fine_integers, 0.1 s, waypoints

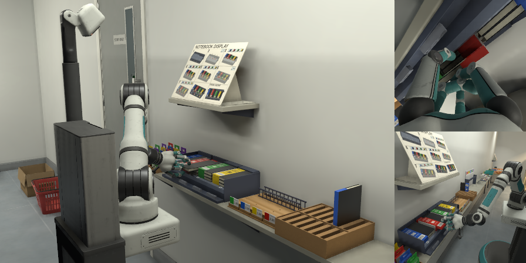R 543 490 94, 91 4 -40, 41 -11 91, 42, tips 0 -29 149, -15 4 116, 17 23 144, -18 24 147, 20 8 90. Base. Camera -465 -1173 637, 54 82 -19, 84 -55 -2
54309,49009,9382,16017,14618,10787,4245,0,-2921,14889,-1521,398,11628,1700,2315,14410,-1760,2396,14712,2024,757,9001,0,0,0

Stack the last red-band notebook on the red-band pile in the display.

54330,48978,9381,16063,14650,10755,3768,0,-2258,14467,-1755,571,11232,1616,2260,14528,-1734,2316,14661,2015,657,9369,-16,76,0
